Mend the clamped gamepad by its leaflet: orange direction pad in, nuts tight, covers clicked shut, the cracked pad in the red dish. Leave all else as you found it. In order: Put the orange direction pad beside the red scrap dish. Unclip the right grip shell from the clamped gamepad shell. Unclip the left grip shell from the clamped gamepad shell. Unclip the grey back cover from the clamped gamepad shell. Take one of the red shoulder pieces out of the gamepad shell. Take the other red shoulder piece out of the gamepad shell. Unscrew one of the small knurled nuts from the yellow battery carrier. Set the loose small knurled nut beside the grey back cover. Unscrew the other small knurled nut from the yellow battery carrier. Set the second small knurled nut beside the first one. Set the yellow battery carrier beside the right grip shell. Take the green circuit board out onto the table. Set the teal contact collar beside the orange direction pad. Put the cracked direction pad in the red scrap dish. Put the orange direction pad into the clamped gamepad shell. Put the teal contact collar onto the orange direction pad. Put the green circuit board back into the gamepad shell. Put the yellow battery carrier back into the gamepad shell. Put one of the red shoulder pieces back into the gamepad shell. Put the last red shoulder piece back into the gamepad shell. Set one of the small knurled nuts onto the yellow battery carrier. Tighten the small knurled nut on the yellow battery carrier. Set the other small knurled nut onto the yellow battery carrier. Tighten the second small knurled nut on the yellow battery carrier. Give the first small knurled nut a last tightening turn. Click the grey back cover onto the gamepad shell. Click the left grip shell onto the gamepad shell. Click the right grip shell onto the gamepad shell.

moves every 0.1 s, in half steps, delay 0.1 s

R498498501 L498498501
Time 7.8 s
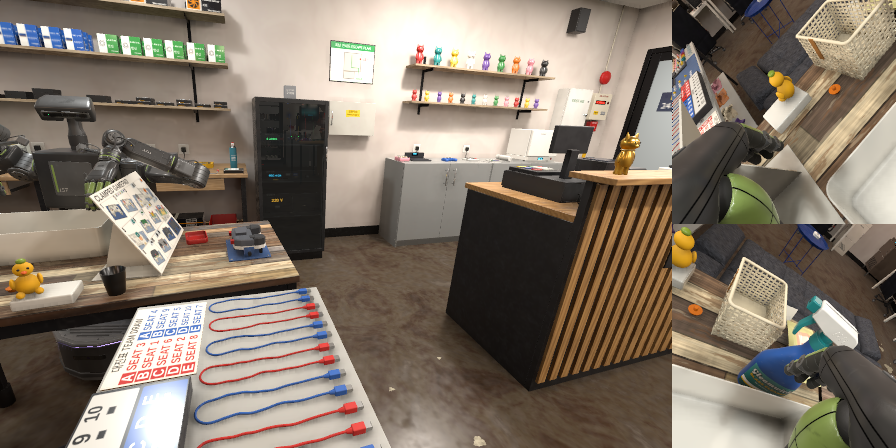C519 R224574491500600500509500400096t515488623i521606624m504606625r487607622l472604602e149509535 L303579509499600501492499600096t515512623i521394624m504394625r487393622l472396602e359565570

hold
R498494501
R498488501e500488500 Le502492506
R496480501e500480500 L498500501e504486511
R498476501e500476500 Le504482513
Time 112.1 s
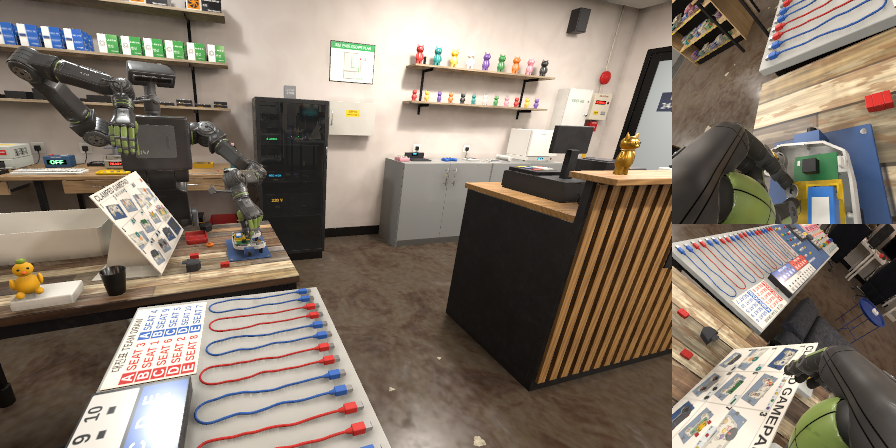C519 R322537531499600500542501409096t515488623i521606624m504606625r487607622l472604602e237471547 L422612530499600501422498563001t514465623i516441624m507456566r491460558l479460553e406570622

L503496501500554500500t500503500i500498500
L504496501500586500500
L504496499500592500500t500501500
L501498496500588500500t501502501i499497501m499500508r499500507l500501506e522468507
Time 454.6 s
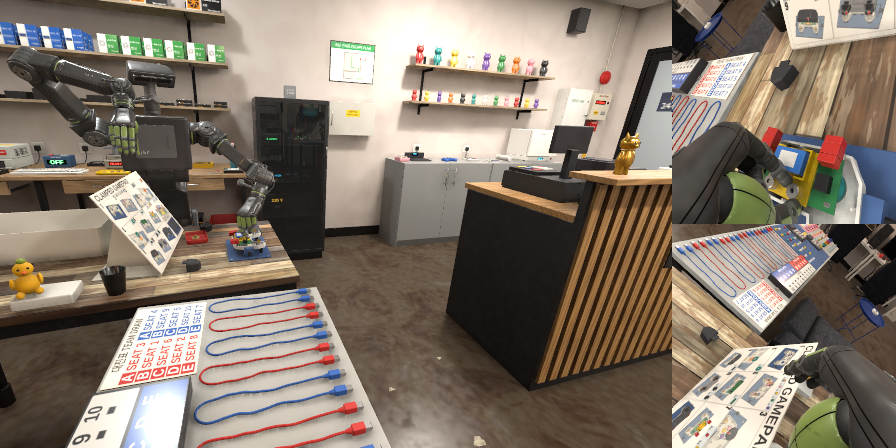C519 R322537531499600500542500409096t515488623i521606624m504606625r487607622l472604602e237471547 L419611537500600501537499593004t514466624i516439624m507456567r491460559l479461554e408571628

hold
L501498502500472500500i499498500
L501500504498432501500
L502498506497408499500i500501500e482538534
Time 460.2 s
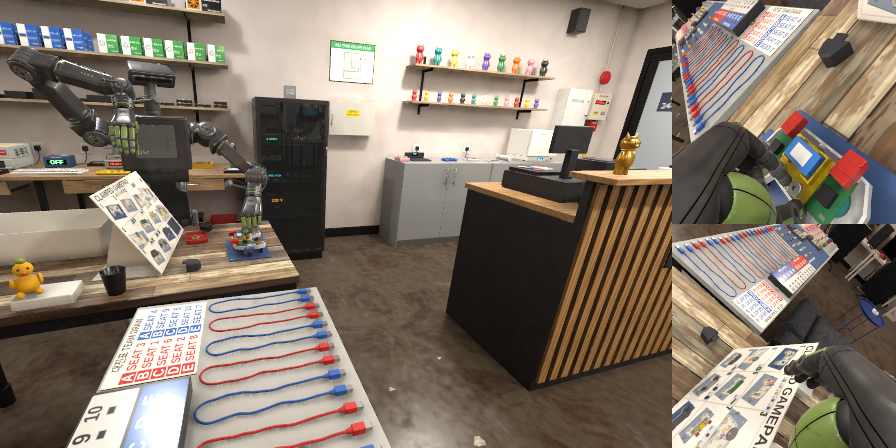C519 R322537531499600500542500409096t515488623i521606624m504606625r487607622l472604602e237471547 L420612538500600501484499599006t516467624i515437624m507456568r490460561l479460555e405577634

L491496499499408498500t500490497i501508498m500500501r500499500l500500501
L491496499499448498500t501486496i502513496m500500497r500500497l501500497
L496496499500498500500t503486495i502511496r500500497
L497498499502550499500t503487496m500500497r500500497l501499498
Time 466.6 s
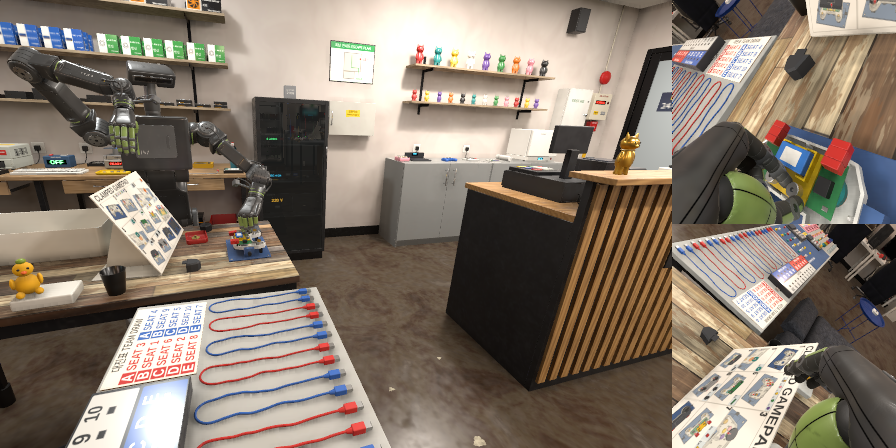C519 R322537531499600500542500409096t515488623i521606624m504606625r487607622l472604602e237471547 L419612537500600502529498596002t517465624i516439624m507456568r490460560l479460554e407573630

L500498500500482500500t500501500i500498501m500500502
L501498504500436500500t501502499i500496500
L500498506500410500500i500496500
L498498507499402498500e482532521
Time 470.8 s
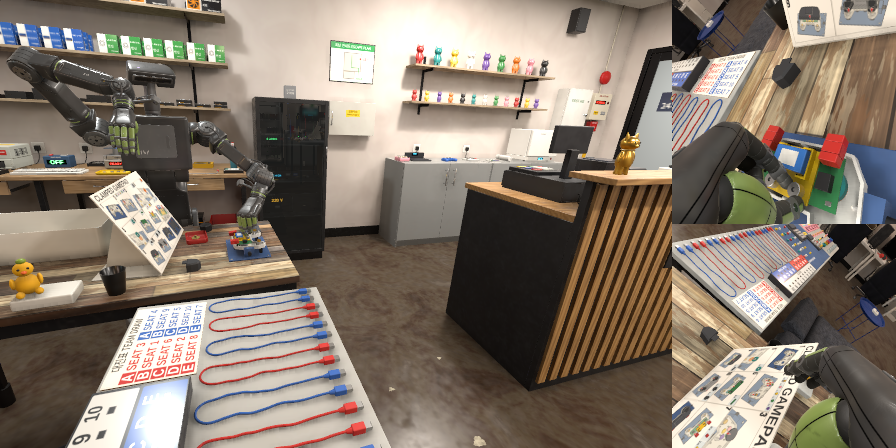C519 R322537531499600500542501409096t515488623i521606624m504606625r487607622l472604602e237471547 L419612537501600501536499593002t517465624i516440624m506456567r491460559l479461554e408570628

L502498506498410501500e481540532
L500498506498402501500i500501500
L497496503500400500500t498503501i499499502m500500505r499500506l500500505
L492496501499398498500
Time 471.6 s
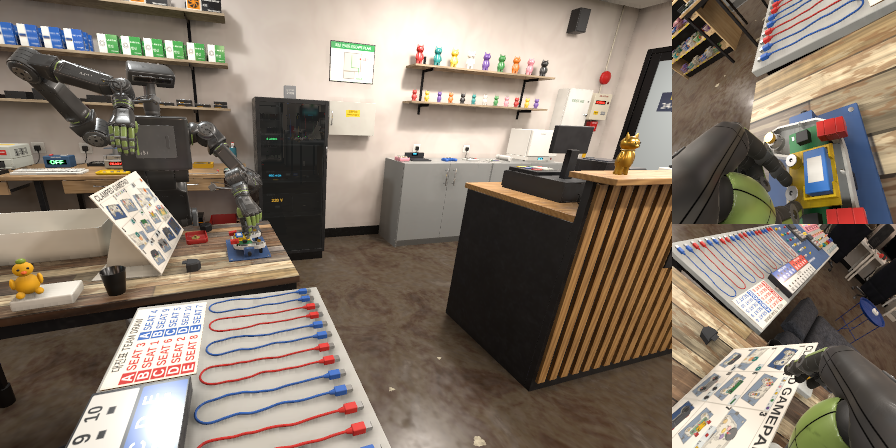C519 R322537531499600500542501409096t515488623i521606624m504606625r487607622l472604602e237471547 L418612537499600501431498572006t514468624i516438626m506456574r490460566l478461559e399582629

L501498502500590500500t502486496i502512496r500500497
L500498500500598500500t501490497i501509497m500500497r500500497l501500497
L499498498500598500500t500488496i502511496m500500497r500500497
L499498498500598500500t498487495i502513495m500500497r500500497l500500498
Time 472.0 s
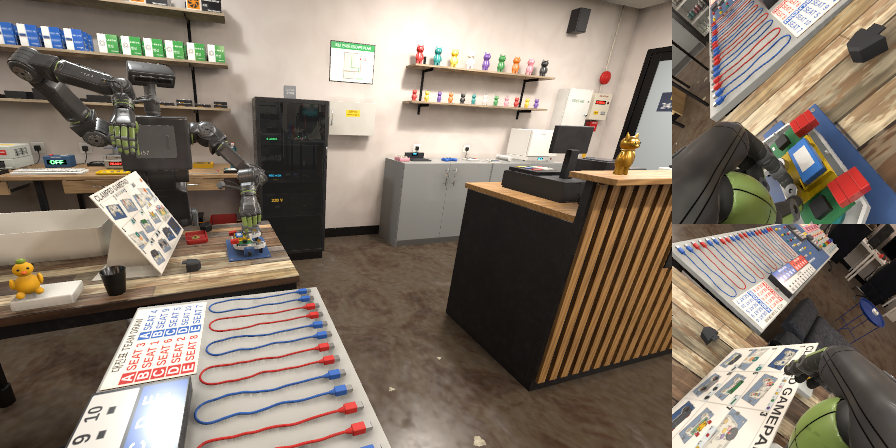C519 R322537532499600500542500409096t515488623i521606624m504606625r487607622l472604602e237471547 L419612537500600502479498598001t517464624i516440625m506456571r490460563l479461556e405577634

L497498499498588501500t497491497i501509497
L497498499498552501500t498498499i500503499m500500501r500500501l500500501
L496498499500508500500t501503500i500498500m500500502
L497498503500456500500t501504500i500496500
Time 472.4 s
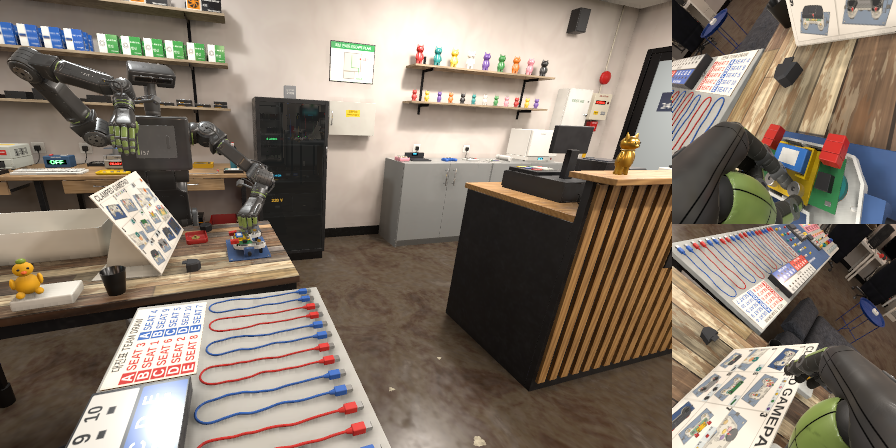C519 R322537531499600500542501409096t515488623i521606624m504606625r487607622l472604602e237471547 L420612537500600500536500593000t517464623i516441624m507456568r490460561l479461555e408571628

L497498505500420500500e486530534
L500498506500404500500
L497496505500402500500t497502501i499499501m500501504r500500504l500500504e470538506
L494496502500400500500t497498500l500500503
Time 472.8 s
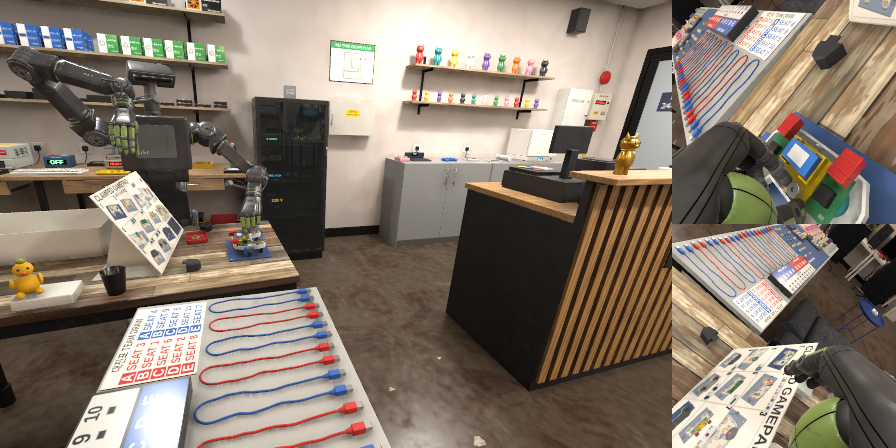C519 R322537532499600500542500409096t515488623i521606624m504606625r487607622l472604602e237471547 L419612537500600502488498599006t518468623i516438624m507456570r490460562l479461556e405576633

L491496499499402498500t498493499i500505499m500500501r500499500l500500501
L494496500499436498500t500487496i502511496m500500497r500500497l501500497
L494496500499480498500t501486496i502513496r500500497
L497496499500534500500m500500497r500500497
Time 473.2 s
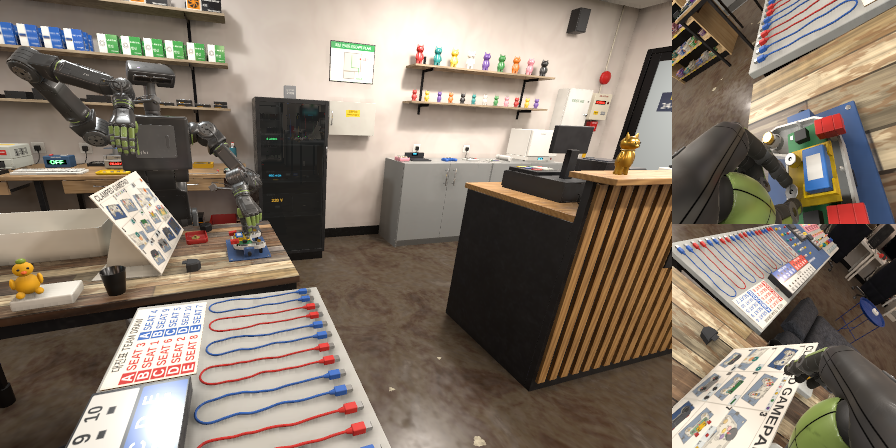C519 R322537531499600500542501409096t515488623i521606624m504606625r487607622l472604602e237471547 L419612538499600501432498573002t514465623i516440624m507456572r490460564l479461558e398583629

L497498499500578500500m500500497r500500497l501499498
L497498499500598500500t503487496i502511497m500500497l500499498
L497498497500600500500t501487496i502512496m500500497r500500497l500500498
L497498497500598500500t499489496i502511496m500500497l500500498
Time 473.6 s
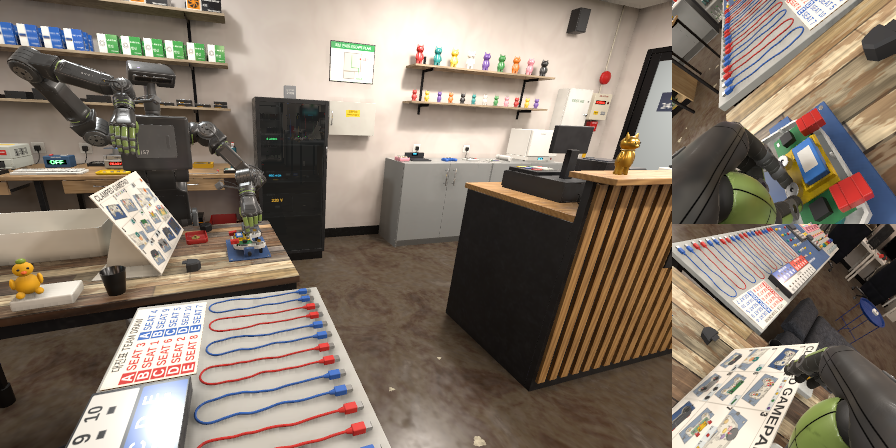C519 R322537532499600500542500409096t515488623i521606624m504606625r487607622l472604602e237471547 L419612538500600502471499596001t517464624i516440625m507456568r490460560l479460555e404578634

L497498499500596500500t497493498i501506498
L496498499501570502500t499497499i500503499m500500499
L494498500t502501500i500499500m500500502r500500501l500500501
L494498502500482500500t502503500i500497500
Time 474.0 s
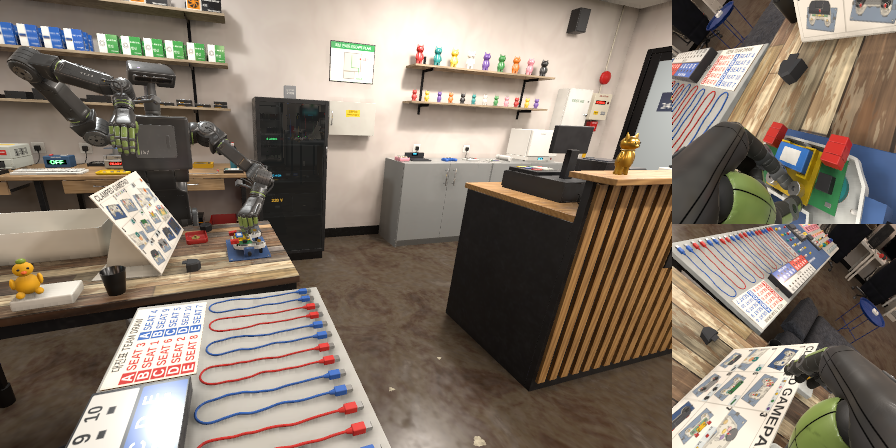C519 R322537531499600500542501409096t515488623i521606624m504606625r487607622l472604602e237471547 L420612537501600501534499594000t516463624i516441624m507456565r490460558l479460553e407571628

L497498505500436500500t502503500i500496500
L498498507500410500500t501502500e483538531
L500496506500402500500
L495498504500400500500t497500500i499498501m499500507r500500507l500501506
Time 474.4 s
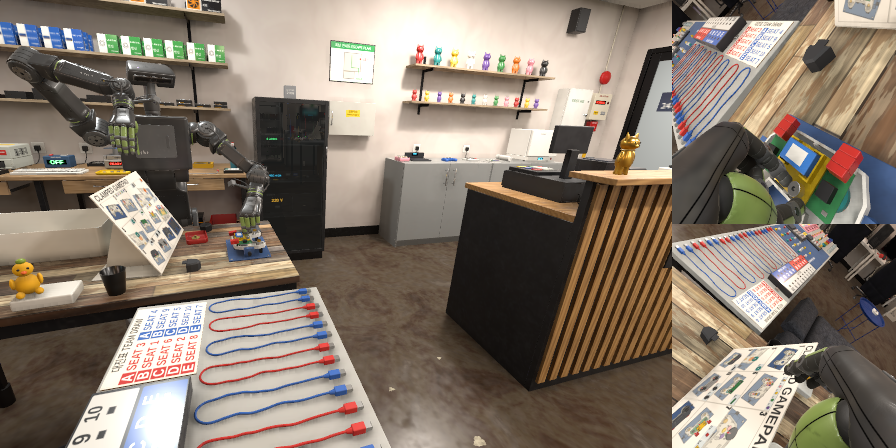C519 R322537531499600500542500409096t515488623i521606624m504606625r487607622l472604602e237471547 L420612537500600501498499600005t518467624i516438624m507456568r490460559l478460554e406575633

L492496501499398498500t498494499i500503500m499500505r500499505l501501505
L491496499499416498500t499490497i501508498m499500500r499499501l501500501
L494496500499458498500t501487496i502512496m500500497r500500497
L496496499499508498500t502487496i502510497m500500497r500500497
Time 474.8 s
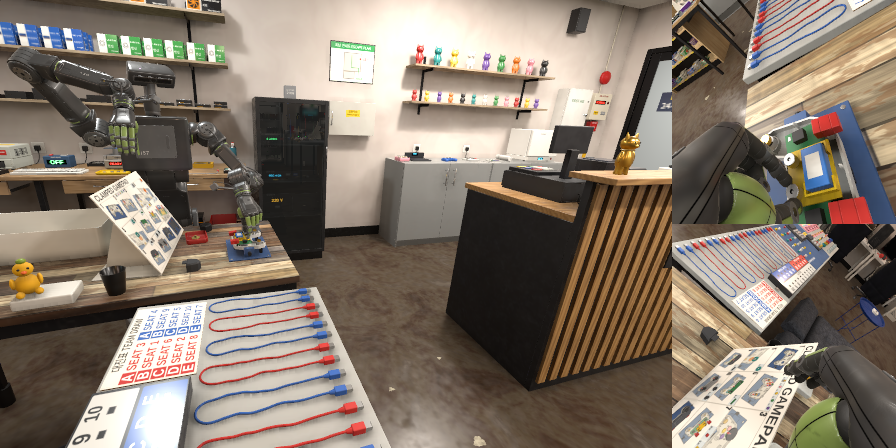C519 R322537531499600500542500409096t515488623i521606624m504606625r487607622l472604602e237471547 L419612538499600501434498575002t515465623i516440624m506456572r490460564l479461558e399582629

L497498499502560499500m500500497r500500497l500500498
L497498499502590499500m500500497l500500498
L497498497500598500500t502487496i501511496m500500497r500500497l500499498
L497498497501598502500t500489497i501510497m500500497r500499497l500499498e521468495
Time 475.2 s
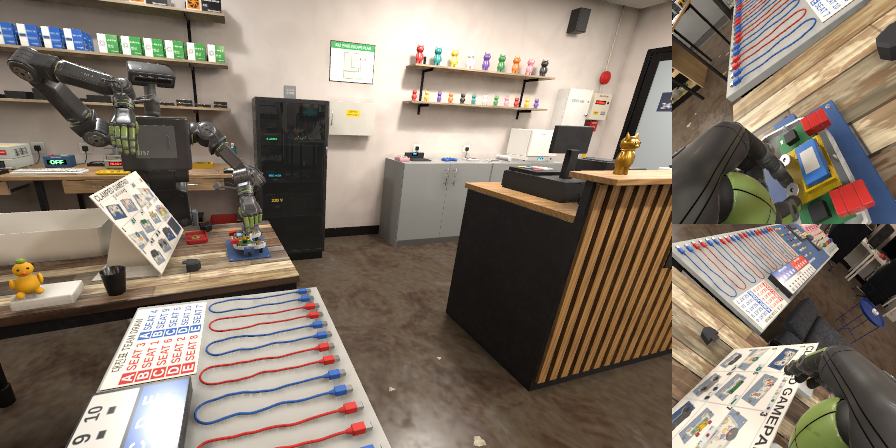C519 R322537532499600500542500409096t515488623i521606624m504606625r487607622l472604602e237471547 L419612538500600502462498592000t516464623i516440624m506456567r490460560l479460555e403579633

L497498499501600502500t499491497i501508497m500500497l500499498
L497498497498588501500t498494498i501505498m500500499r500500499
L495498497498550501500t500499500i500501500m500500501r500501501l500500501
L494496502500504500500t501502500i500498500m500500502
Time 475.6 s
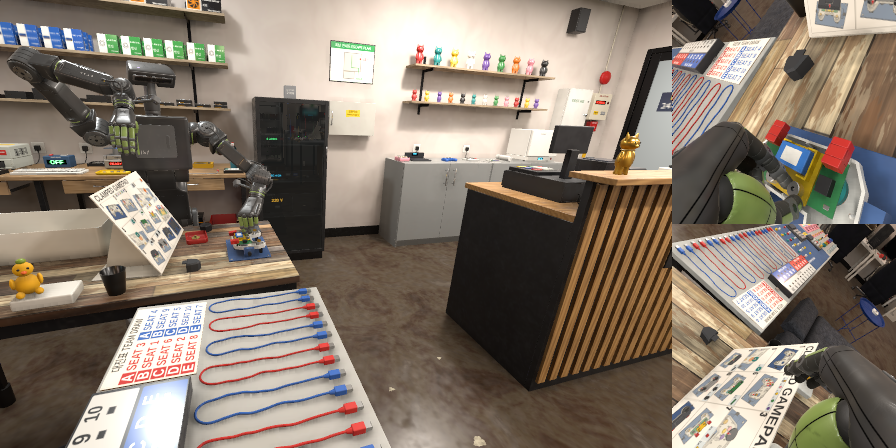C519 R322537531499600500542501409096t515488623i521606624m504606625r487607622l472604602e237471547 L420612537501600501530499595000t517463623i516441624m506456564r490459557l478459552e407572629

L497496505500454500500t501502500i500496501
L500498506500418500500
L500498506500404500500
L497498505500400500500t498502501i499498501m500500508r500500507l501502506
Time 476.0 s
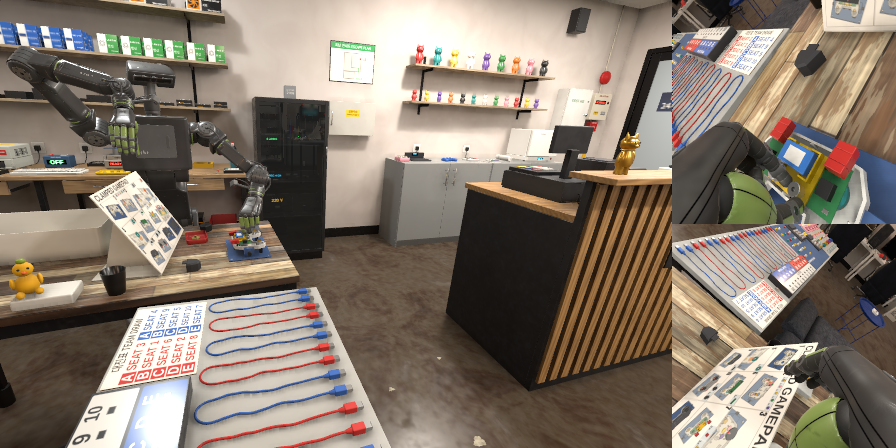C519 R322537531499600500542500409096t515488623i521606624m504606625r487607622l472604602e237471547 L420612537500600501505499600004t517466624i516438625m506456566r490460559l478459554e407574633

L492498501500398500500t498498500i500502500m500500507l501502505
L489496499499404498500t499492498i501507498m500500503r500499503l501500502
L492496501499440498500t501485496i502513496m500500497r500500497l501500497
L496496499t502486495i502512496r500500497l501500497
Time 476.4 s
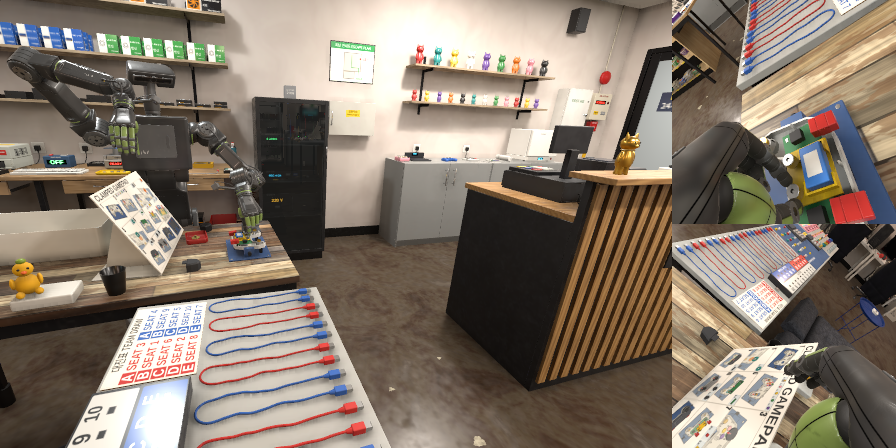C519 R322537531499600500542500409096t515488623i521606624m504606625r487607622l472604602e237471547 L419612538499600502437498578003t515465624i516439625m506456572r490460565l479461558e401581630

Lt503486495m500500497r500500497l500500498
Lm500500497r500500497l500500498
Lm500500497l500500498
Lm500500497r500500497l500499498
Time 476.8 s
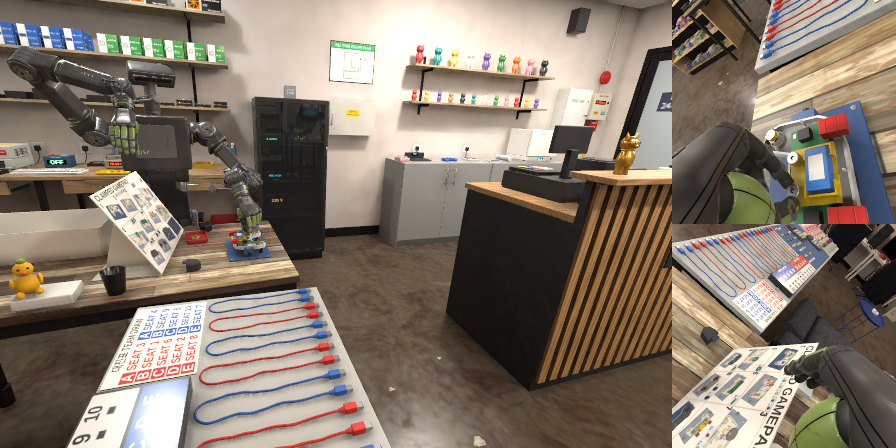C519 R322537531499600500542500409096t515488623i521606624m504606625r487607622l472604602e237471547 L419612538500600501430499572000t514463623i517441624m506456568r491460561l479461555e399582629

L496496499500508500500m500500497l500499498
L497496497500544500500
L497498497501582502500t504487496i501511496m500499498r499499499l500499498
L497498499501598502500
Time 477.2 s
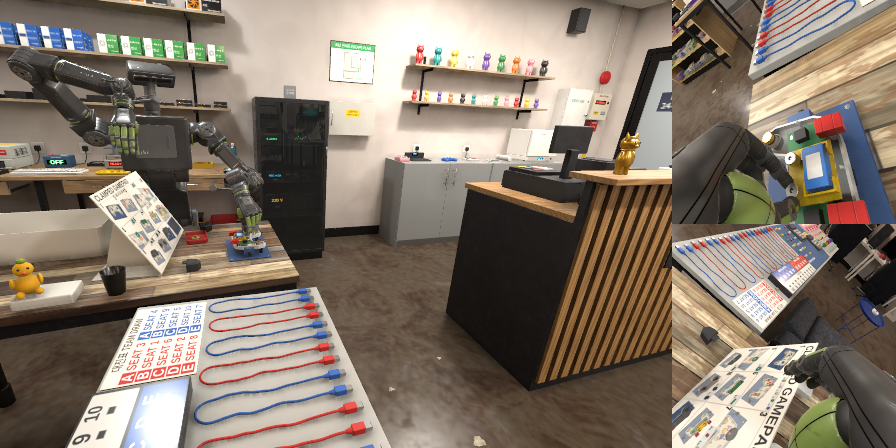C519 R322537531499600500542500409096t515488623i521606624m504606625r487607622l472604602e237471547 L419612538500600502440499580000t514463623i517441624m507456564r491460558l479460552e401580631

L495498497500598500500
L494498496500596500500t499487495m500499499r500499499l500499499
L495498497500596500500t498488496i502511497l500499500
L497498499498568501500t499494498i501505498
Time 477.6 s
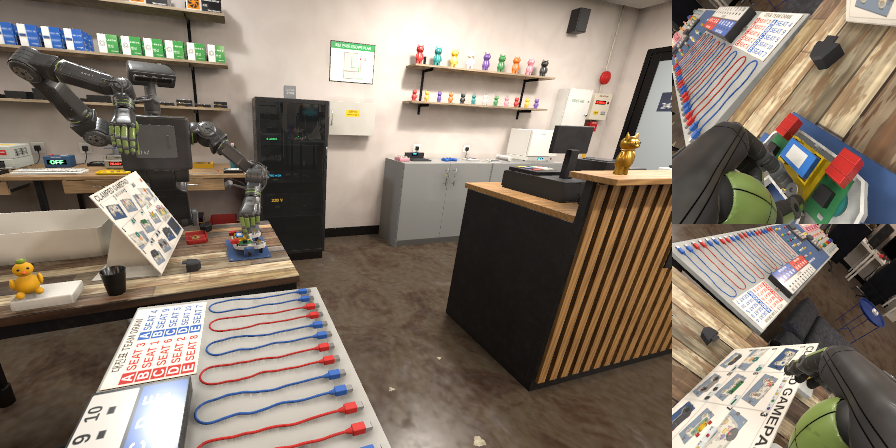C519 R322537531499600500542500409096t515488623i521606624m504606625r487607622l472604602e237471547 L419612537501600502508498600001t518464624i516440624m507455563r490459557l478459551e407573632

L496498499t501501500i500499500m500501501r500501501l500501500
L496498501501476502500t501503500i500496500
L497498505501432502500e489530529
L500498506500408500500
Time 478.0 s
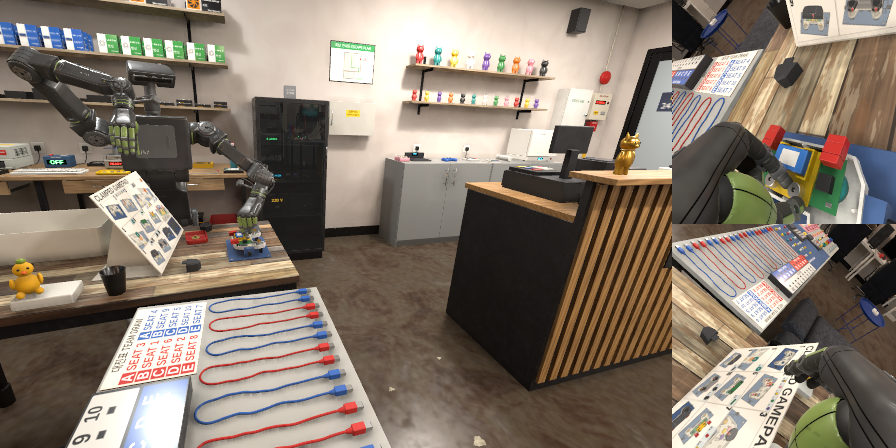C519 R322537531499600500542501409096t515488623i521606624m504606625r487607622l472604602e237471547 L419612536500600500529499596004t518466624i516440624m507456563r490460557l478459551e408571630

L498498507500400500500t501501500i500501500e475538515
L497496505499400498500t497500500i499497501m500501511r500500509l501502509
L494496500499398498500t498495499i500502500m500501509r500500507l501502508
L491496499499420498500t499490497i501507498m500500504r500499503l501500503
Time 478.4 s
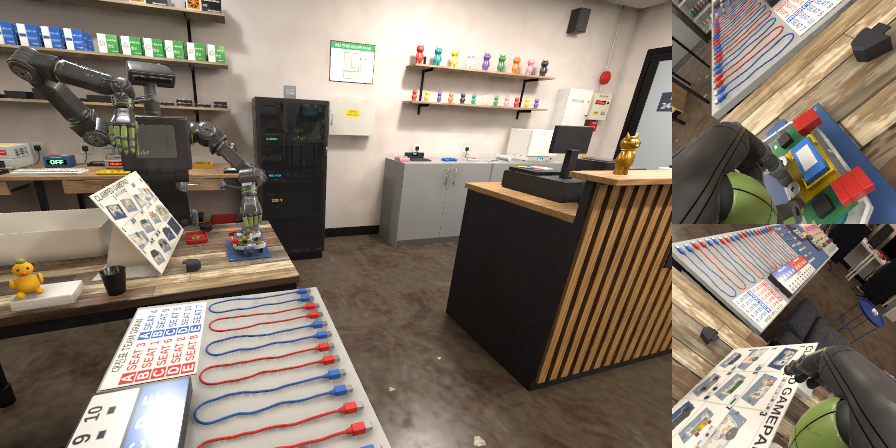C519 R322537531499600500542500409096t515488623i521606624m504606625r487607622l472604602e237471547 L419612538499600501460499592005t518467624i516438624m507457566r490460559l478460552e403579633

L494496500501462497500t499502501i500502501m499499503r500500503l500500502
L497496499502514499500t501501501i499497501r500500502
L497498499502562499500t502496499i500502499m500500502r500500501l500500502
L501498502500590500500t502488496i501509496m500500497r500500497l501499498
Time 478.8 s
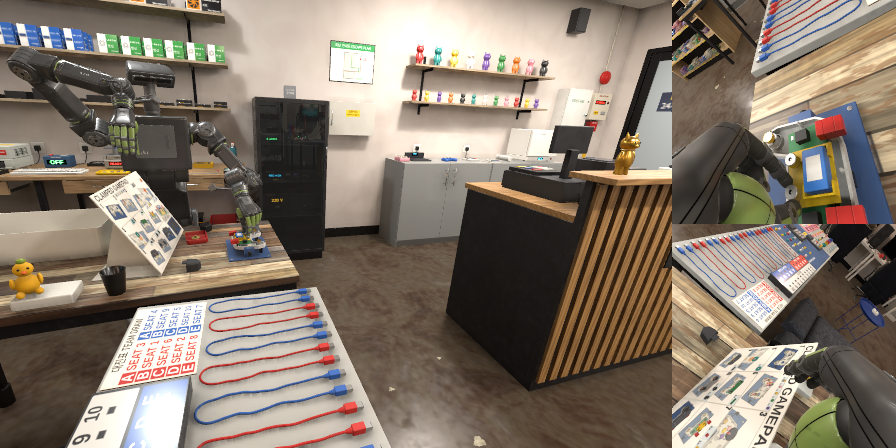C519 R322537531499600500542501409096t515488623i521606624m504606625r487607622l472604602e237471547 L418612537499600502436498576005t514467624i516438625m506457573r490460565l479461559e399582630

L501498502500598500500t502485495i502512496
L500498500500598500500t501487496m500500497r500500497
L499498498500598500500i502511497m500500497r500500497l500500498
L499496498500584500500t498493498i501507498m500500498r500500498
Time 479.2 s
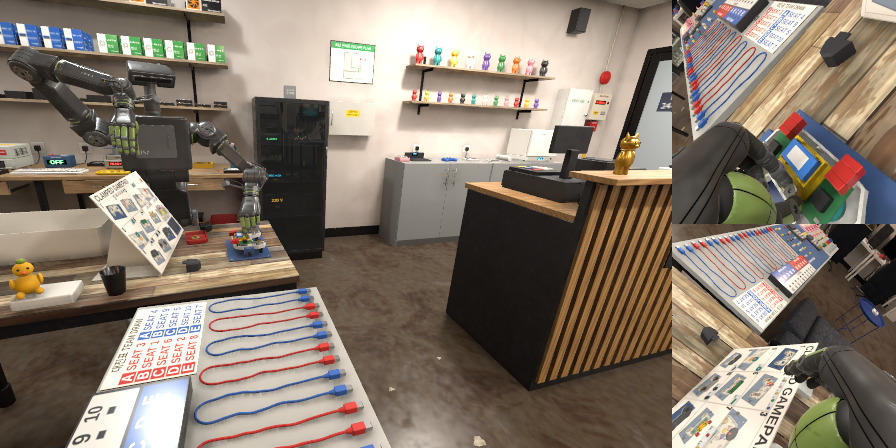C519 R322537532499600500542500409096t515488623i521606624m504606625r487607622l472604602e237471547 L419612537500600502499498600001t518464623i516440624m506456571r490460562l479460557e406574633

L499496498498548501500t497498499i500502499m500500501r500500501l500500501
Lt499502500i500498500
hold
hold
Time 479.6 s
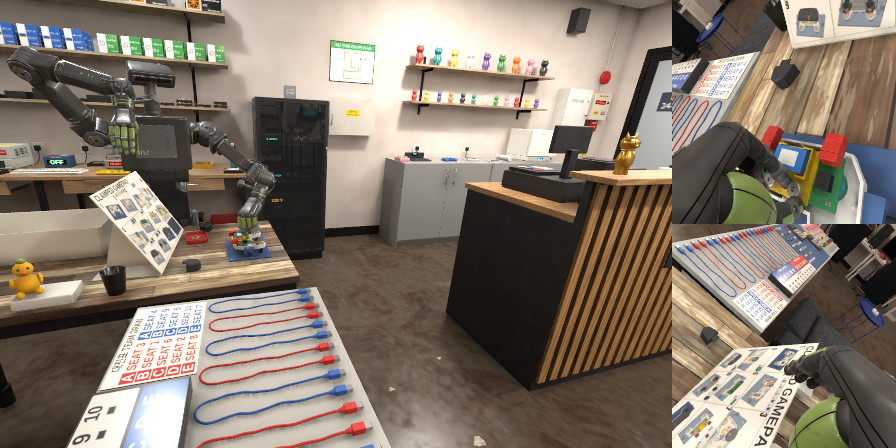C519 R322537531499600500542501409096t515488623i521606624m504606625r487607622l472604602e237471547 L419612537500600500537500593002t517465624i516440624m506456570r490460562l479460557e408571628

L498498501
hold
L498498501500486500500
L501498502502450499500
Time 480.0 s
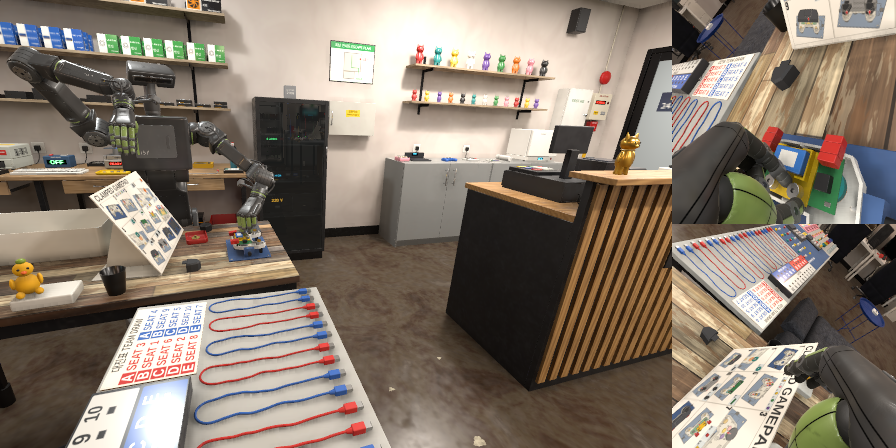C519 R322537531499600500542500409096t515488623i521606624m504606625r487607622l472604602e237471547 L419612537500600500537500593004t517466624i516439624m506456571r490460563l479460557e407571628

L501498504502418499500e490526533
L500498506500404500500e479538524
L497496505498402501500t498502501i499497501m500500503r500500503l500501503
L494496502499400498500t499497499i500501500l500501502
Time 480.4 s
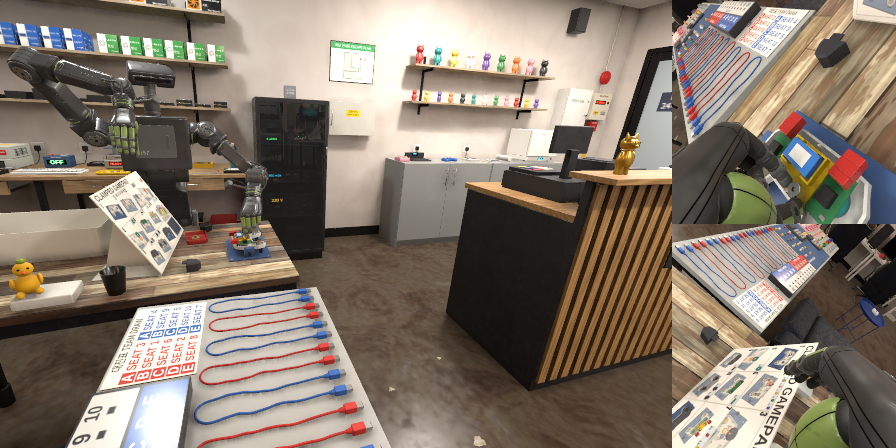C519 R322537531499600500542501409096t515488623i521606624m504606625r487607622l472604602e237471547 L420612537500600502486498599004t517466624i516439624m506456571r490460563l479460557e405576633

L489496499499404498500t500491497i501507498m500500499r500499500l500500499
L491496499499440498500t501485495i502514496m500500497r500500497l501500497
L496496499499486498500
L497496499500540500500m500500497r500500497l501499498
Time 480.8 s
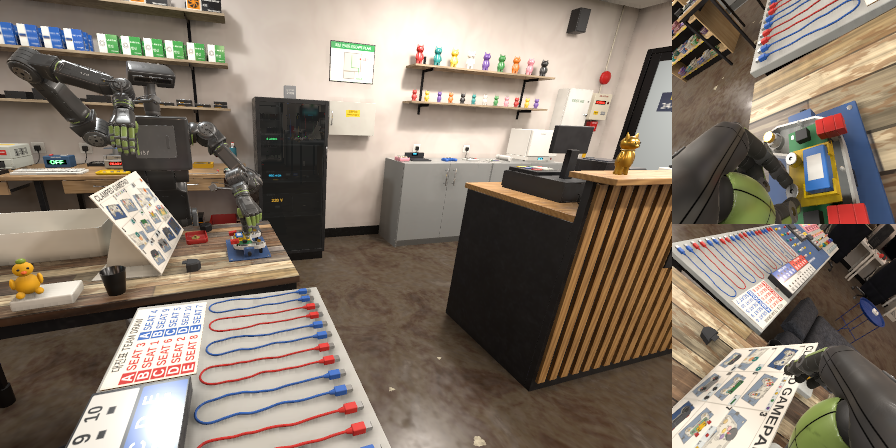C519 R322537531499600500542500409096t515488623i521606624m504606625r487607622l472604602e237471547 L419612538499600501431499573000t514464623i516441624m506456571r490459564l479461557e399582629

L497498497503582501500t504487496m500500497r500500497l500500498
L497498497501598502500t503489497i501508497m500500497l500500498
L497498497501598502500t501495499i501503499m500500497r500500497l500500498
L495498497500596500500t499495499m500500497l500499498
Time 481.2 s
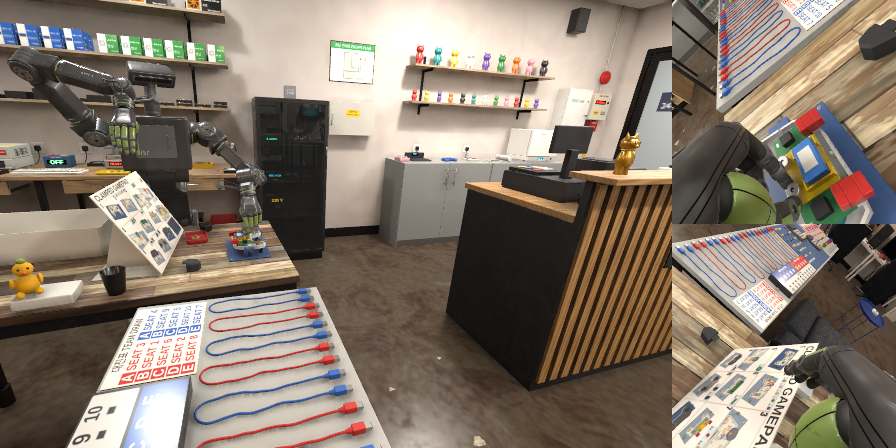C519 R322537532499600500542500409096t515488623i521606624m504606625r487607622l472604602e237471547 L419612538500600502472498596000t517464623i516441624m507456568r491460560l479461555e404577633

L495498497500594500500i501505499l500500498
L499498498498566501500t499496499i500502499m499500500l501500500
Lt501500500i499500500m500500502r500500501l500501501
L499498503500476500500t501502499i499496500
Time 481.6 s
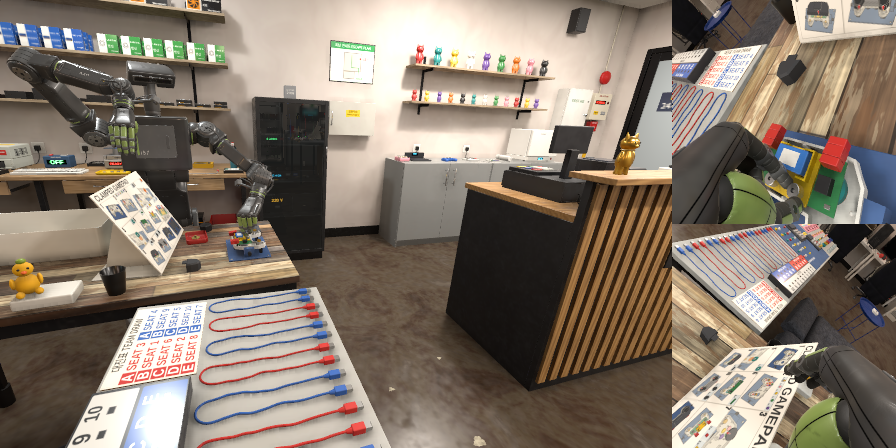C519 R322537531499600500542501409096t515488623i521606624m504606625r487607622l472604602e237471547 L419612536500600501534499594002t516465624i516441624m506456565r491460558l479460553e408571628

L501498504500432500500i500497500l500500501e492522532
L502498506500410500500e481536530
L498496507500402500500t501500500
L495496504499400498500t498501501i499498501m499500507r499500507l500500506
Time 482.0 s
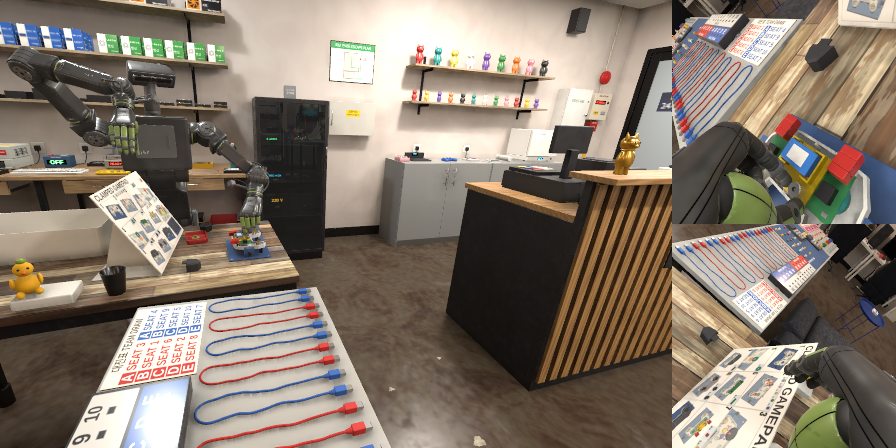C519 R322537531499600500542500409096t515488623i521606624m504606625r487607622l472604602e237471547 L420612537499600502496498600005t517467623i516438624m507456567r491460559l479461554e406575633

L492496501499398498500t498496500i500503500m500500506r499500505l500500505
L491496499499420498500t499491498i501508498m500500501r499499501l500499501
L494496500499462498500t501487496i502513496m500500497r500500497l501500497
L497496499501514497500t502487496r500500497l501499497
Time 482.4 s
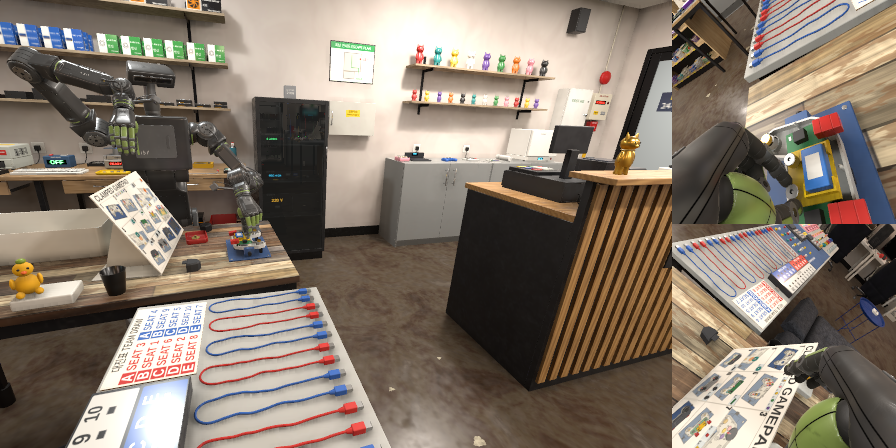C519 R322537531499600500542501409096t515488623i521606624m504606625r487607622l472604602e237471547 L419612538499600501433498574003t514465624i516440624m507456572r490460564l479460558e399582629

L497498499502564499500t503487496i502511497m500500497r500500497l501499498
L497498499501592502500m500500497l500500498
L497498499501598502500m500500497r500499497l500500498
L497498497500598500500t500488496i502512496m500500497l500500498
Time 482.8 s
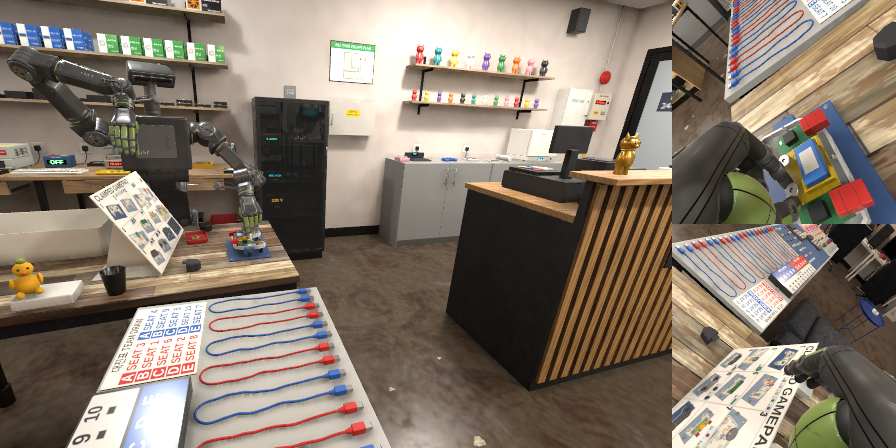C519 R322537532499600500542500409096t515488623i521606624m504606625r487607622l472604602e237471547 L419612538500600502464498593000t516464623i516441624m507456568r490459560l479460555e403578633

L495498497500598500500t498488496m500500497r500499497l500499498e511474471
L497498497498584501500t498492498i501507498m500500499r500500499l500500499
L497498497499546503500t499498500i500501500m500500501r500500501l500500501
L498498501501498502500t501502500i500497500m500500502
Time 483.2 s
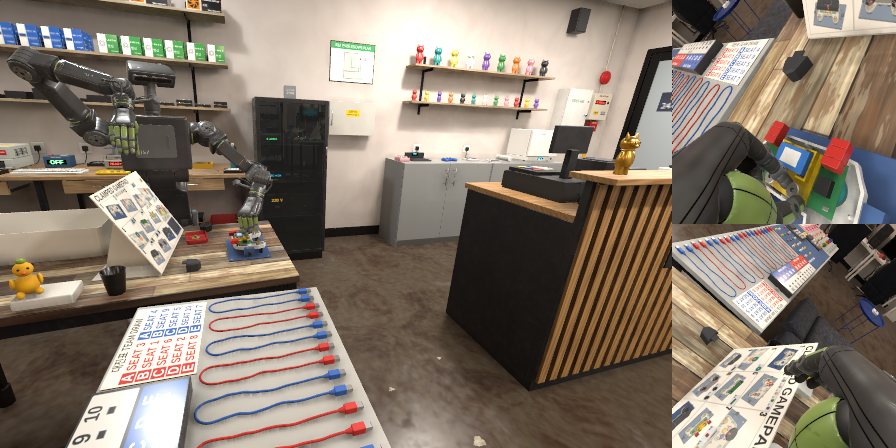C519 R322537531499600500542500409096t515488623i521606624m504606625r487607622l472604602e237471547 L419612537500600501530499595000t517464624i516441624m507456565r490459557l478459552e407572629

L499498504500448500500t501502499i500495500
L500498506499416498500e489530537
L498498507499402498500e472546522
L496496506499398498500t498501501i499497501m500500508r500501507l501502506
